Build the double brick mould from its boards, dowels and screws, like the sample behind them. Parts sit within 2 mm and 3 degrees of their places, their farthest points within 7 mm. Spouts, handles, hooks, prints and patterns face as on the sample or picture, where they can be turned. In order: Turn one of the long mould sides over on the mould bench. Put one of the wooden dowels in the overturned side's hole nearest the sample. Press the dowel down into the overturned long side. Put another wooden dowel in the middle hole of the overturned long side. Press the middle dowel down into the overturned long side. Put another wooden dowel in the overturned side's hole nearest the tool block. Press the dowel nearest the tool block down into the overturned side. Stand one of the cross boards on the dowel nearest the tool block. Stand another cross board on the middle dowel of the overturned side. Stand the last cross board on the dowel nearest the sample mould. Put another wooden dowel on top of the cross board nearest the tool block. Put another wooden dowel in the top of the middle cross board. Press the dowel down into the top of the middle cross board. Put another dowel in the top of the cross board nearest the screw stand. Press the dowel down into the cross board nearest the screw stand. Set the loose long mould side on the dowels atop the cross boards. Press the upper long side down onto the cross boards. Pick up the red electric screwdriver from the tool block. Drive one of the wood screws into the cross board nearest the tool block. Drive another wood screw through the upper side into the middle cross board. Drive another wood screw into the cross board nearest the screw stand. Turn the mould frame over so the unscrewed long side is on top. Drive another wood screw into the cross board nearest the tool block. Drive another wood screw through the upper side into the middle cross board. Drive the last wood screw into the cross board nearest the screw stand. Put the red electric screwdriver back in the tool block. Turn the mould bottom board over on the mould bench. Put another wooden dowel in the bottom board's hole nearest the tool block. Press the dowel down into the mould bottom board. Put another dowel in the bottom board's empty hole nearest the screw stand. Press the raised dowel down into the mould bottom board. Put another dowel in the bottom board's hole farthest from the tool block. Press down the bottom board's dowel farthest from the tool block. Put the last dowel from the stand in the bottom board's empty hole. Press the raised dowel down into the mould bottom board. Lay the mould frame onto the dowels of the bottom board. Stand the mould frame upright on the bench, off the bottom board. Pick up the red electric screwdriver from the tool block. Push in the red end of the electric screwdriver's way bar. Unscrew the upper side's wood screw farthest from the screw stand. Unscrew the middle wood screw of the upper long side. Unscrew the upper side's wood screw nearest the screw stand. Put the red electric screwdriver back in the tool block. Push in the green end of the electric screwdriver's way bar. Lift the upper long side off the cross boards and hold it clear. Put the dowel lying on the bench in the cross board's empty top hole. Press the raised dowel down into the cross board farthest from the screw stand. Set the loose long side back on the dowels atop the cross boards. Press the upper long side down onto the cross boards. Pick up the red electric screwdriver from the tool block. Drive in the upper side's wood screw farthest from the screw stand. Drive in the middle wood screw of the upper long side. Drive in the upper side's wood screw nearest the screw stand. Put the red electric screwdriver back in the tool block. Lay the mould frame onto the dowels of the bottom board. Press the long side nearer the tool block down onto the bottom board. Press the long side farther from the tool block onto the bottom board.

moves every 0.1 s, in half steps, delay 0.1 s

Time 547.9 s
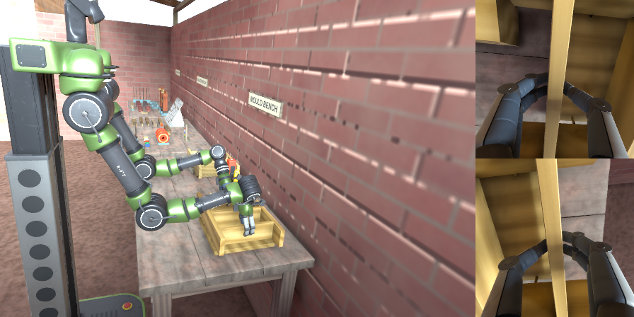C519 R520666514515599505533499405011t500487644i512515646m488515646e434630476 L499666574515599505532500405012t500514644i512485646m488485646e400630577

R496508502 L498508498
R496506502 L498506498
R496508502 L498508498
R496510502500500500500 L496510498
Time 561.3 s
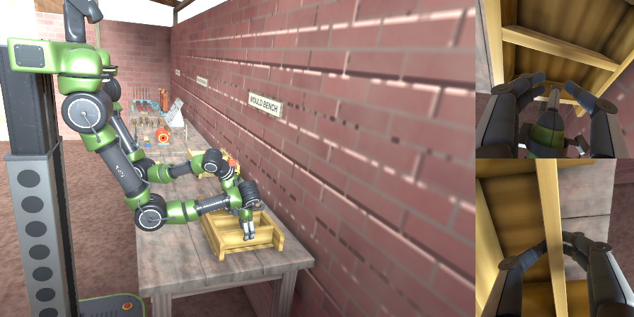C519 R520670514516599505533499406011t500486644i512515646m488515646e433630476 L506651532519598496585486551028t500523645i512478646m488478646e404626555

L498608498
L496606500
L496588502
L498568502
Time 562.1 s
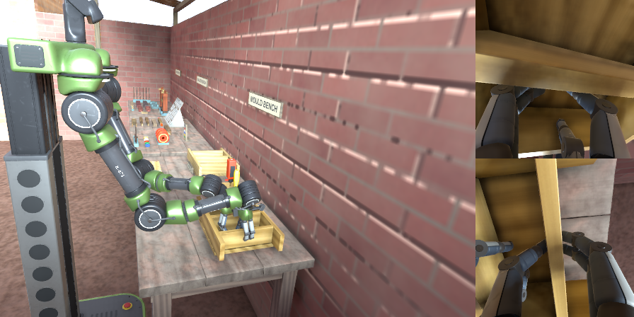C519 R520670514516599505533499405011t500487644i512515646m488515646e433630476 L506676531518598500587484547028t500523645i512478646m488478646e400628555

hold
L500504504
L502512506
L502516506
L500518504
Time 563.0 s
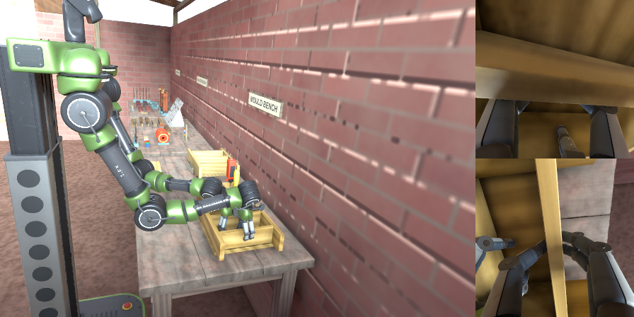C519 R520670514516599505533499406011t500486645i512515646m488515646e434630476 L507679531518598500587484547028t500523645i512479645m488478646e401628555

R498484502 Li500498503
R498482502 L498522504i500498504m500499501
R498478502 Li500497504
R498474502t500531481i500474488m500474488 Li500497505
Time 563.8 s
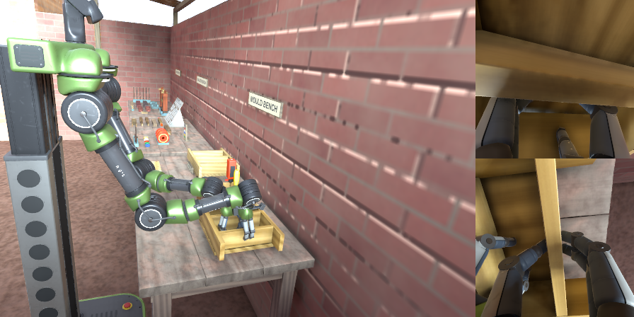C519 R520669514515599504533499405012t500486645i512515647m488515647e434630476 L507679531517599500587486547027t500523645i512479645m488478647e402627555

hold
Li500495505m500498501
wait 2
R498484500 L498520502500500498500i500494505
R498490500500500500500 L498514502500500500500m500498500
R498494500 L498508502
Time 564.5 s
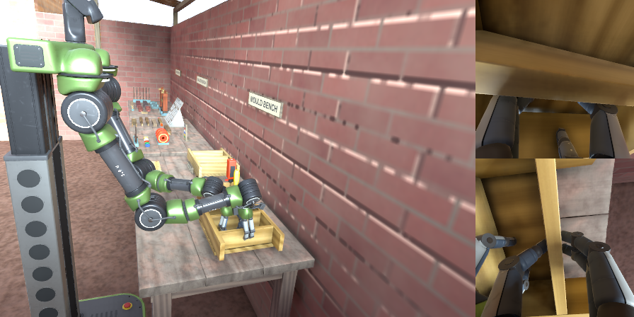C519 R520669514515599504533499405012t500486645i512515647m488515647e434630476 L507679531516599500587486547028t500523645i512479647m488477647e402627554

R498496500 L498500502m500500499
L496490502i500493503
L496482500
L496482500m500501500
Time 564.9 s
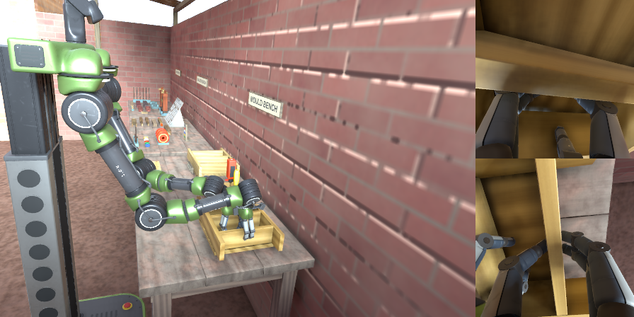C519 R520669514515599504533499405011t500486645i512515647m488515647e434630476 L507678532515599500587486547029t500523645i512476650m488477647e402627554

Li500500498
Li500504497
Li500505497
hold
R496492500
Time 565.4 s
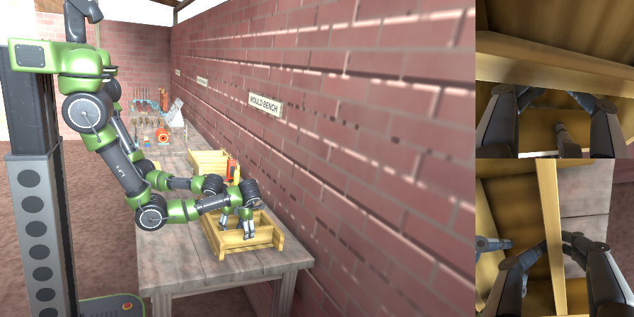C519 R520669514515599504533499405011t500486645i512515647m488515647e434630476 L507676532516599500587486547029t500523645i512477647m488478647e402627554

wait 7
Rt500529483i500475487m500475487
R496498500t500515493i500487495m500487495
Rt500499500i500500501m500500501
Rt500498500i500502500m500502500
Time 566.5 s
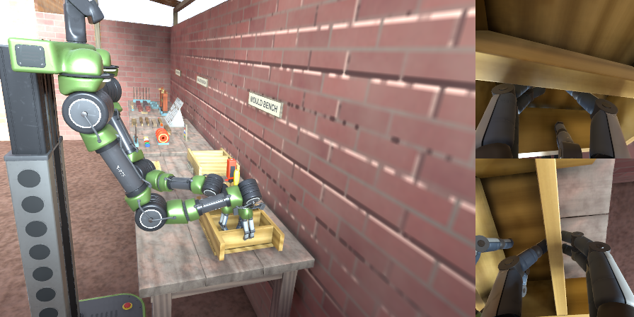C519 R520669514515599504533499405012t500486645i512515647m488515647e434630476 L507676532516599500587486547028t500523645i512478647m488478647e402627554

Rt500498500i500503500m500503500
Rt500497499i500504499m500504499
Rt500491500i500509499m500509499
Rt500490500
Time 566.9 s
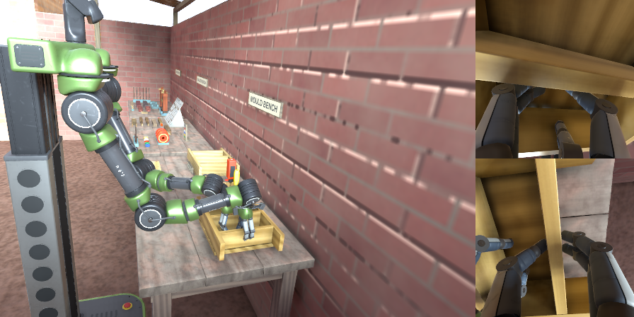C519 R520669514515599504533499405018t500483645i512518647m488518647e434630476 L507676532516599500587486547028t500523645i512478647m488478647e402627554

Rt500493501i500506500m500505500
Ri500502500m500502500
hold
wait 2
R498484502
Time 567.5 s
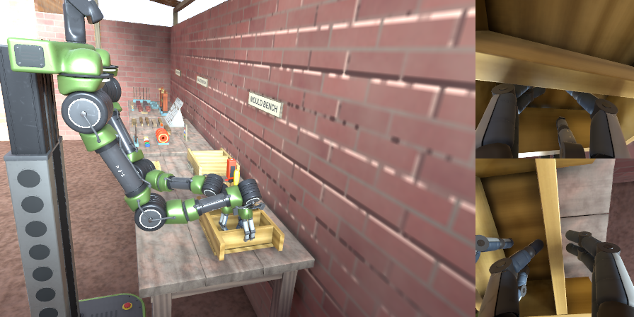C519 R519669514515599504533499405034t500474646i512525647m488525647e434630476 L507676532516599500587486547028t500523645i512478647m488478647e402627554

R500466500
R500440500500502500500
R496420496500506500500
R489422491502518502500
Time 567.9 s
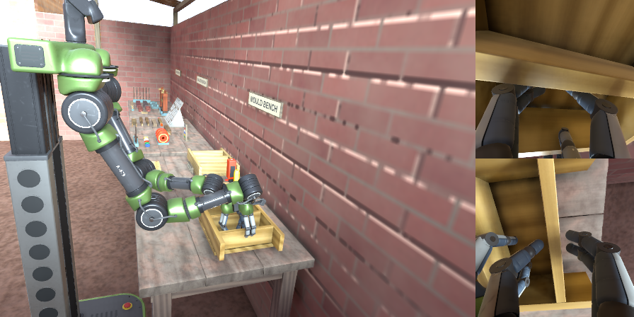C519 R520663513515599504532499405034t500474646i512525647m488525647e435629476 L507676532516599500587486547028t500523645i512478647m488478647e402627554

R483444481502530504500
R479470475502540506500
R476484471502546506500
R474490471502548506500
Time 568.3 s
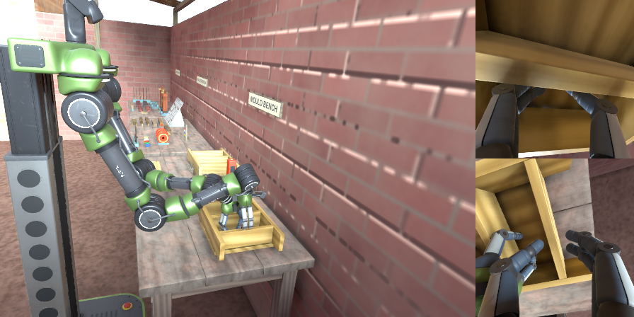C519 R517654510513599503514501401034t500474646i512525647m488525647e434630475 L507676532516599500587486547028t500523645i512478647m488478647e402627554

R474492473502548506500
R472494474502546506500
R473496476502546506500
R473496476502546506500
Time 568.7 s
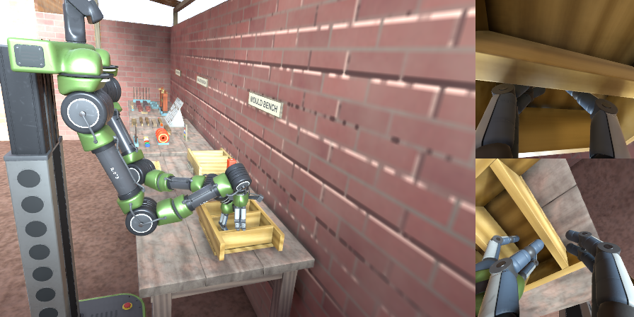C519 R513653505510599501486503401034t500474646i512525647m488525647e428633473 L507676532516599500587486547028t500523645i512478647m488478647e402627554

R471498476502548506500
R471500476502548506500
R471500478502548506500
R469502480502546506500
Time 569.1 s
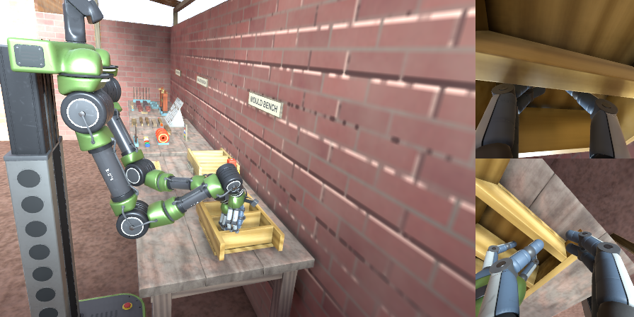C519 R508653501507600501458504409034t500474646i512525647m488525647e421635472 L507676532516599500587486547028t500523645i512478647m488478647e402627554

R469504480502546506500
R467506480502546506500
R469506480502548506500
R467508482502548506500
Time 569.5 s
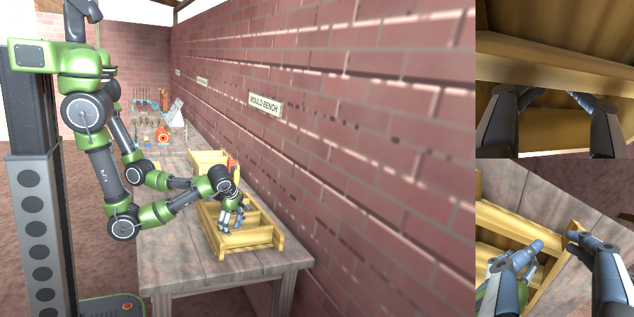C519 R503654497503600501434503425034t500474646i512525647m488525647e414637470 L507676532516599500587486547028t500523645i512478647m488478647e402627554

R467510484502546506500
R467510484502546506500
R467512484502546506500
R471510488500538504500
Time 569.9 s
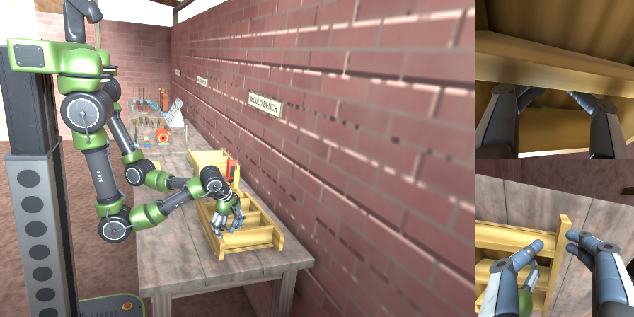C519 R497656493499600503414501450034t500474646i512525647m488525647e406639469 L507676532516599500587486547028t500523645i512478647m488478647e402627554

hold
hold
hold
hold
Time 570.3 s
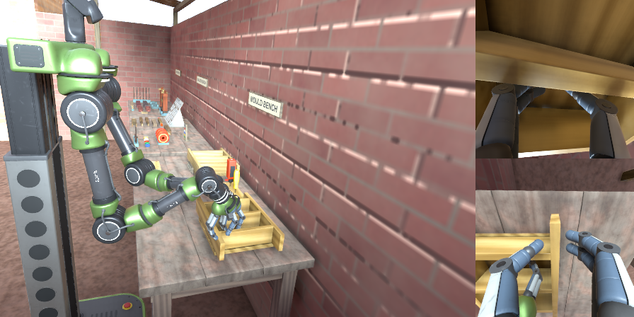C519 R495657492499600503409500458034t500474646i512525647m488525647e403639469 L507676532516599500587486547028t500523645i512478647m488478647e402627554

hold
hold
R496498502
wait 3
R498518502
R498538502 L498498498500500502500
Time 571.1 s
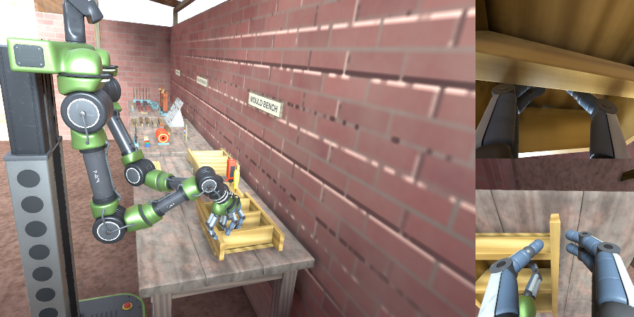C519 R495657493499600503409500458034t500474646i512525647m488525647e403639469 L507676532516599500587486547028t500523645i512478647m488478647e402627554

R498556502 L496500492498504506500
R496562502 L493500482495508512500
R496566502 L490500473493512518500
R498566502 L488500467491516525500
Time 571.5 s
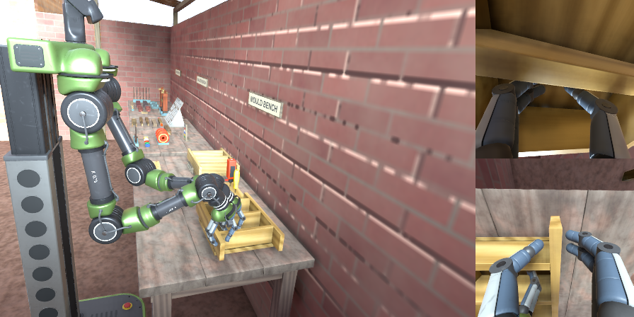C519 R495665493499600503409500458034t500474646i512525647m488525647e400640468 L507676530513599499588489545028t500523645i512478647m488478647e403626554

R498566500 L488500463490518527500
R498564500 L490500463490518527500
R498556500 L490500467491516525500
R498544500 L490500473493512520500
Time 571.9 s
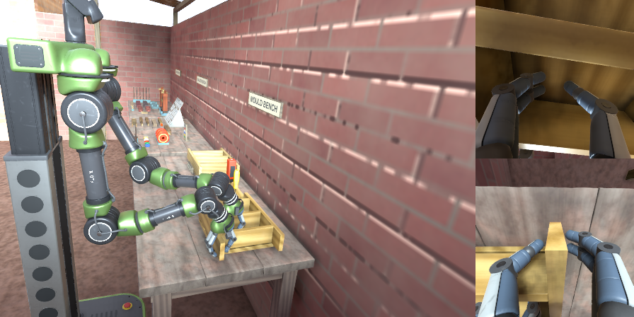C519 R495677493499600503409500458034t500474646i512525647m488525647e397640468 L505676524498600493593505537028t500523645i512478647m488478647e409622552

R496526500 L493500482495508512500
L496498492
hold
R498498502
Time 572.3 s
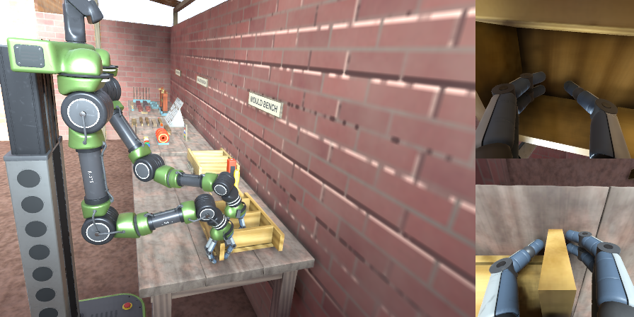C519 R495683493499600503409500458034t500474646i512525647m488525647e395640467 L503677520488599490594515531028t500523645i512478647m488478647e413619551

hold
hold
hold
R498498500500502500500t500505500i500494500m500494500 L498506500
L498512500
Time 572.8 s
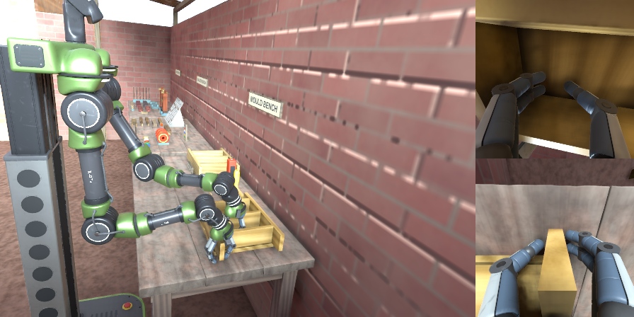C519 R495683493499600503409500458034t500474646i512525647m488525647e395640467 L503677520488599490594515531028t500523645i512478647m488478647e413619551

Rt500505500 L496518500
Rt500505500i500494500m500494500 L498518502
Rt500505500i500494500m500494500 L496518502
Rt500505500i500494500m500494500 L494522502500500502500
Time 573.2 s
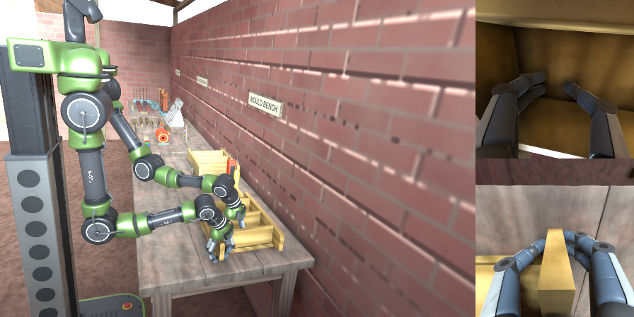C519 R495683493499600503409500459021t500480646i512518647m488518647e395640467 L504679520489599490594514531027t500522645i512478647m488478647e413619551

Rt500505500i500494500m500494500 L494526500
Rt500505500i500494500m500494500 L492530500t500503502
Rt500505500i500494500m500494500 Lt500505503
Rt500505500i500494500m500494500 Lt500507504
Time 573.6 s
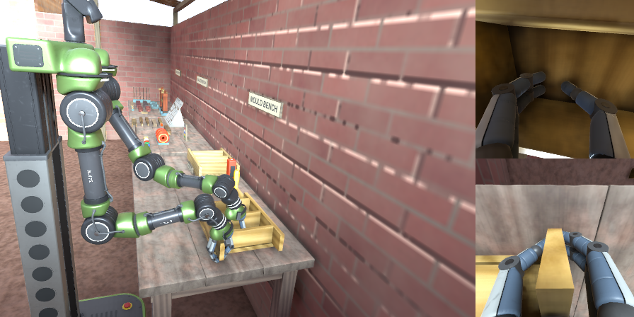C519 R494683493499600503409500459008t500486646i512511647m488511647e395640467 L505679520490599490594513531023t500518643i512478647m488478647e413619551

Rt500505500i500494500m500494500 Lt500509504
Rt500506498i500495498m500495498 Lt500510505
Rt500517491i500486493m500487493 Lt500511505
Rt500528482i500478487m500479487 Lt500512505
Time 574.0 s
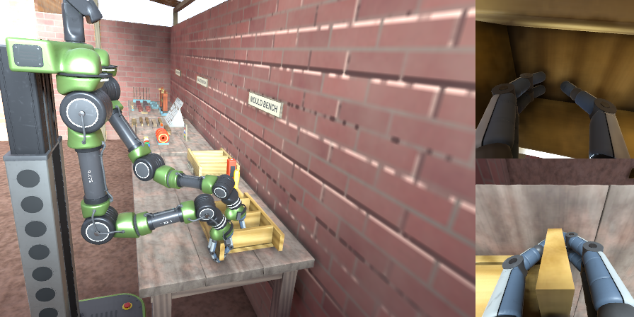C519 R494683493499600503409500459000t500490646i512507647m488506647e395640467 L505679520490599491594512531023t500518643i512478647m488478647e413619550

Rt500530479i500477486m500478486 Lt500513505
R500490500t500528481i500479488m500479488 Lt500515505
R498482500t500526483m500482490 L486530499t500516505
R498478498t500525484i500482490m500483491 Lt500518505
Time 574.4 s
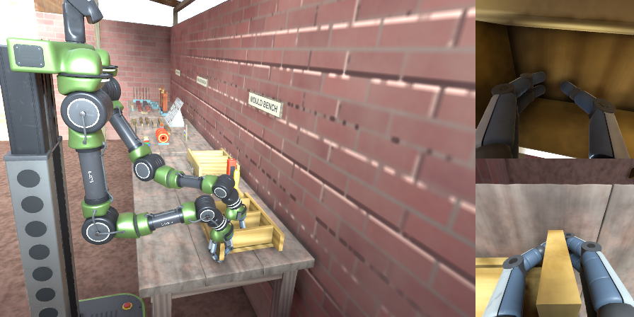C519 R495684493498600503409500459000t500495642i512501643m488501643e396640467 L505679520490599491594512531022t500517644i512478647m488478647e413619550

R498474498m500482490 L486532499t500519505
R498472500i500482489 Lt500520506
R500468500 L486534499t500521506
R500466500 Lt500523506
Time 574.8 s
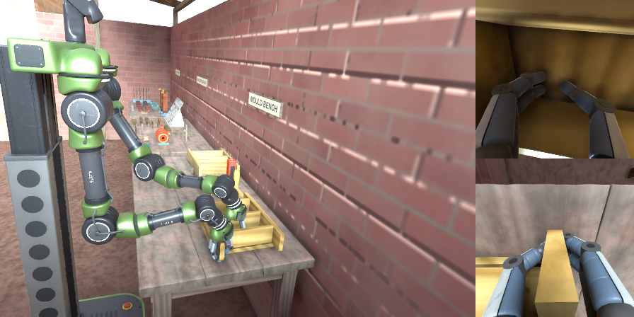C519 R494683493498600502409499459000t500494643i512501644m488501644e396640467 L505679520490599491594512531022t500517644i512478647m488478647e413619550

R500464500 L486536499t500524506
R502462500 Lt500526506
R502462500 Lt500527506
R502462500 Lt500528506
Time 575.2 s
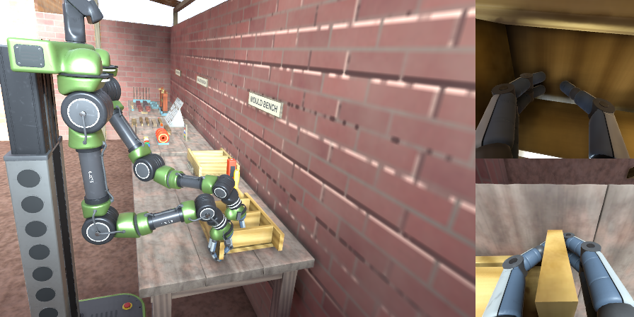C519 R494683493497600502409499459000t500493643i512501644m488501644e396640467 L505679520490599491594512531022t500517644i512478647m488478647e413619550

Lt500529506
Lt500530505
Lt500531505
Lt500532505
Lt500532505
Lt500533505
hold
Lt500534504
hold
R502464500 Lt500534504
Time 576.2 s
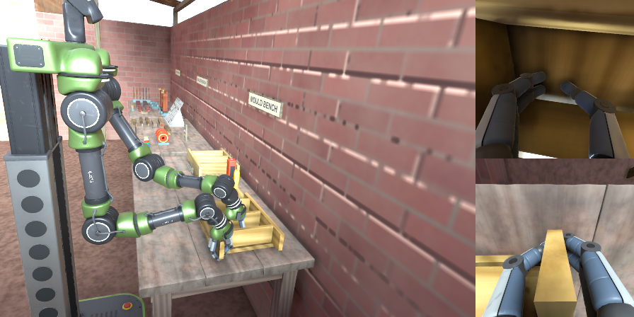C519 R494682493497600502409499459000t500493643i512501644m488501644e396640467 L504679520490599491594512532024t500519644i512478647m488478647e413619550

R502462500 Lt500534504
Lt500534504
R502460500 Lt500535504
R502460500
R502458500
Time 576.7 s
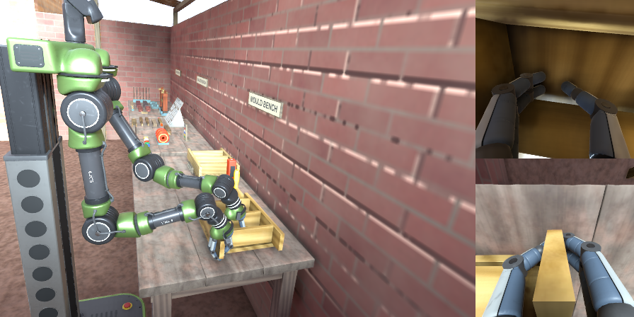C519 R494682493497600502409499459000t500493643i512501644m488501644e396640468 L504679520490599491594512532024t500519643i512478647m488478647e413619550

hold
R502436500
hold
hold
